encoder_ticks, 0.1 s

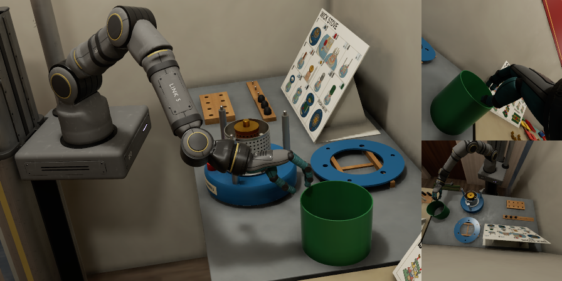R joints 23 50 -23 88 -56 -52 50, 602 -280 146, 56 0 -83, 83 0 56, 22, tips 12 22 104, 20 57 105, 5 57 105. Torso joints 566. Base. Camera 613 -1189 734, -17 87 -46, 99 14 -10
2304,2615,1781,3054,1411,1455,2614,22,12,22,104,20,57,105,5,57,105,566,0,0,2048

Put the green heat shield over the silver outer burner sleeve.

2304,2620,1783,3055,1416,1454,2608,22,12,22,104,20,57,105,5,57,105,566,0,0,2048
